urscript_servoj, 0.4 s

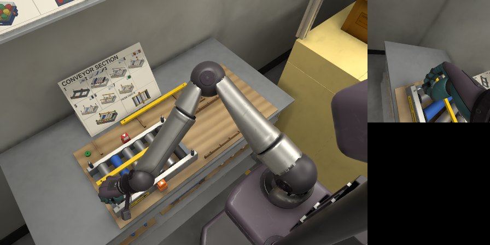R joints -9 66 57 103 57 -41 -90, 409 439 174, 4 5 -100, 70 71 6, 6, tips 14 36 123, 23 57 125, 6 58 124, -10 43 56, -22 42 51. Torso joints 878. Base. Camera 8 420 1130, 44 -33 -83, -61 -79 -1
servoj([-0.1646, 1.1579, 1.0029, 1.8000, 0.9962, -0.7208, -1.5626])
rq_move(238)
set_thumb([0.014, 0.036, 0.123])
set_index([0.023, 0.057, 0.125])
set_middle([0.006, 0.058, 0.124])
set_ring([-0.010, 0.043, 0.056])
set_little([-0.022, 0.042, 0.051])
set_torso([0.878])
set_base([0.000, 0.000, 0.0000])

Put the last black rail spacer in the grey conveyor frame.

servoj([-0.1751, 1.1962, 0.9861, 1.7976, 0.9229, -0.7334, -1.5146])
rq_move(255)
set_thumb([0.016, 0.047, 0.120])
set_index([0.022, 0.051, 0.122])
set_middle([0.006, 0.054, 0.122])
set_ring([-0.011, 0.042, 0.056])
set_little([-0.021, 0.041, 0.051])
set_base([0.000, 0.000, 0.0001])
